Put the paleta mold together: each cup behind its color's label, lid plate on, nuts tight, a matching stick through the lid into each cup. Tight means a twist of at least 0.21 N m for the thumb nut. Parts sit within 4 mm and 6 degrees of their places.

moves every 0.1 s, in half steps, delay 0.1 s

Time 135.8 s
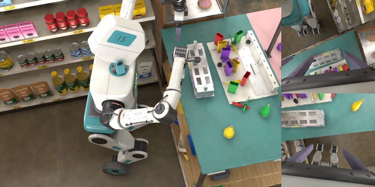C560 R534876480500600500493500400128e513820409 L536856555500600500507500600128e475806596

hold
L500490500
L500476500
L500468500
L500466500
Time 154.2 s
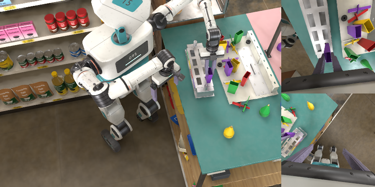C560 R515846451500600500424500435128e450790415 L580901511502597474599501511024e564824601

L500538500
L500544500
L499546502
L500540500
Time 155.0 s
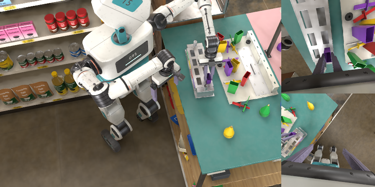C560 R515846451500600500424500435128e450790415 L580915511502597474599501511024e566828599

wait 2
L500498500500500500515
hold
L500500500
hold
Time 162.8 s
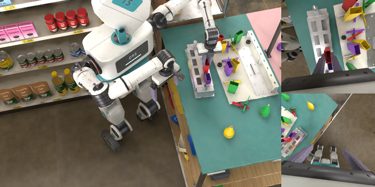C560 R515846451500600500424500435128e450790415 L578904530501600500599499512024e563823602

L501548498
L500542500
L500530500
L500516500
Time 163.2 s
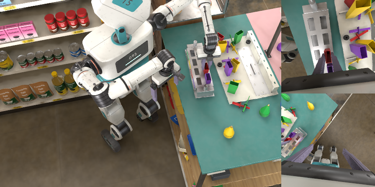C560 R515846451500600500424500435128e450790415 L578914530501600500599499511024e564825600

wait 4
L500500500500500500515
hold
hold
hold
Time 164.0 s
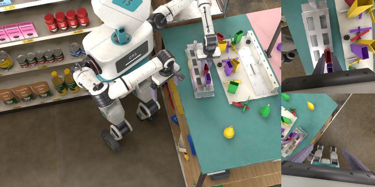C560 R515846451500600500424500435128e450790415 L578915529501600500599499512024e565826600

hold
hold
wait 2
L500484500
L501466502
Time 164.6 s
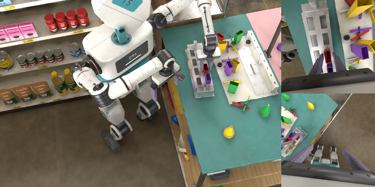C560 R515846451500600500424500435128e450790415 L578915529501600500599499512039e565826600

L509450511500502500500
L523444526501506498508
L544454549503518497500e469470526
L562468569506532495500
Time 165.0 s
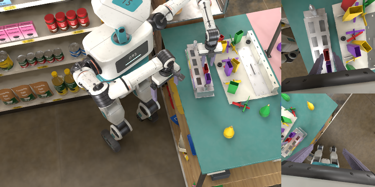C560 R515846451500600500424500435128e450790415 L581905532502600500600498509039e561821603

L572480579508542494500
L573486581511550493500
L572488581511552491500
L574490579513552491500
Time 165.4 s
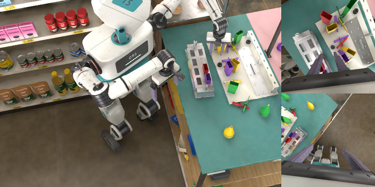C560 R515846451500600500424500435128e450790415 L596900549506600504598495479047e554814608

L574490579514552494500
L573492581514550494500
L573492581514550494500
L573492581516550495500
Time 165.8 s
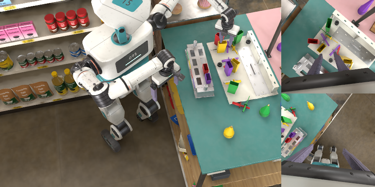C560 R515846451500600500424500435128e450790415 L612898567514599510582494443047e550811610

L574498579514542496500
L573504577511532497500e509516499
L564512570507518498500
L554520556
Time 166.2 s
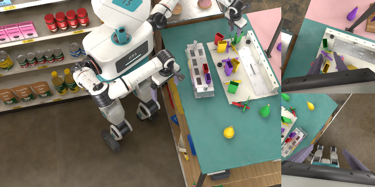C560 R515846451500600500424500435128e450790415 L628897585520597514560499420047e551812610

L534528533
L513530512
L504520501
hold
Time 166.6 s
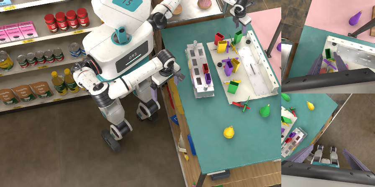C560 R515846451500600500424500435128e450790415 L636903593520597514558500418047e555816608

hold
hold
hold
L500514500502502501500
L500530500
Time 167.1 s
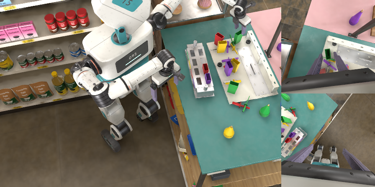C560 R515846451500600500424500435128e450790415 L636904593521597515558500418047e555816608

L502538501
L504538501
L503532503501500498500
L503524503
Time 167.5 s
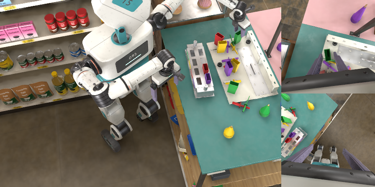C560 R515846451500600500424500435128e450790415 L637911593521597515557501418047e557818607

L502514501
hold
hold
L500500500500500500473
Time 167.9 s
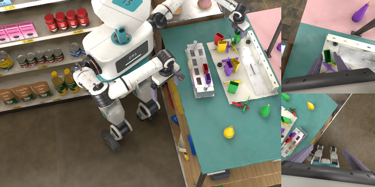C560 R515846451500600500424500435128e450790415 L637915593521596515557500418047e558819606

hold
hold
hold
hold
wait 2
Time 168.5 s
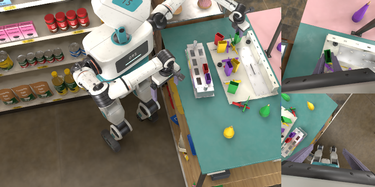C560 R515846451500600500424500435128e450790415 L637915593521596515557500418024e558819606

hold
L500482500
L500462500
L498442499500498500500
L493426496498494501500
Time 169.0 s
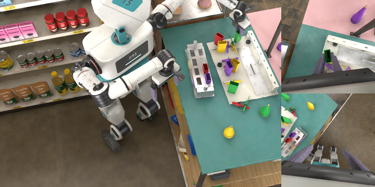C560 R515846451500600500424500435128e450790415 L637909593521596515557500418024e557818607

L478414491497482503500
L459408483497468503500
L437420472497458503500
L419438463497452503500
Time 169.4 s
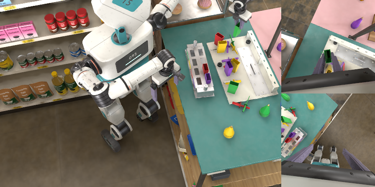C560 R515846451500600500424500435128e450790415 L631890590518597517571499430024e552812609

L408456457499450504500e471478512
L403472456499448504500
L399486454499448502500
L395494453501448502500
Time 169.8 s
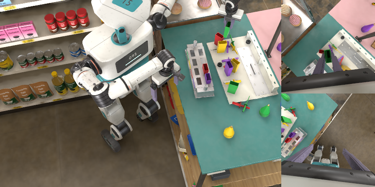C560 R515846451500600500424500435128e450790415 L610881581510597521592499461024e545806612

L395504453501448502500
L398512452501450502500
L401526453501456502500
L408542457501466502500
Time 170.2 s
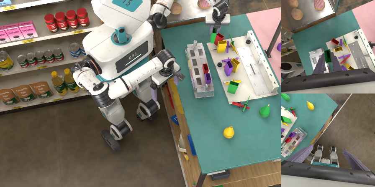C560 R515846451500600500424500435128e450790415 L588882571501597525600499498024e542803613

L430558468501480502500
L456564478499492502500
L478556489
L491540495
